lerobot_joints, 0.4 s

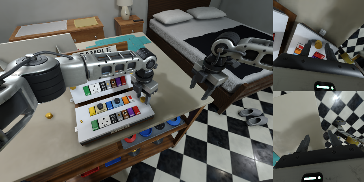R joints 75 66 -83 105 -98 85 114, 420 -320 118, 0 0 -100, -96 -26 0, 62. L joints 79 -7 -98 60 84 -79 13, 459 -90 63, -1 0 -100, -82 -58 1, 45. Torso joints 435. Base. Head -8 48. Camera 118 -11 505, 66 -9 -75, -14 -99 0
{"right_j1.pos": 74.7, "right_j2.pos": 65.8, "right_j3.pos": -82.7, "right_j4.pos": 105.0, "right_j5.pos": -97.7, "right_j6.pos": 85.3, "right_j7.pos": 113.9, "right_grip.pos": 56, "left_j1.pos": 79.0, "left_j2.pos": -7.1, "left_j3.pos": -98.0, "left_j4.pos": 59.6, "left_j5.pos": 84.3, "left_j6.pos": -78.8, "left_j7.pos": 13.1, "left_grip.pos": 41, "t1.pos": 434.6, "forward.pos": 0.0, "left.pos": 0.0, "turn_left.pos": 0.0, "pan.pos": -8.0, "tilt.pos": 48.3}

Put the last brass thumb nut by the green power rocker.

{"right_j1.pos": 74.7, "right_j2.pos": 65.7, "right_j3.pos": -82.7, "right_j4.pos": 105.1, "right_j5.pos": -97.8, "right_j6.pos": 85.4, "right_j7.pos": 114.0, "right_grip.pos": 56, "left_j1.pos": 81.6, "left_j2.pos": -0.4, "left_j3.pos": -96.0, "left_j4.pos": 68.2, "left_j5.pos": 84.9, "left_j6.pos": -81.3, "left_j7.pos": 17.4, "left_grip.pos": 41, "t1.pos": 434.6, "forward.pos": 0.0, "left.pos": 0.0, "turn_left.pos": 0.0, "pan.pos": -8.1, "tilt.pos": 48.3}
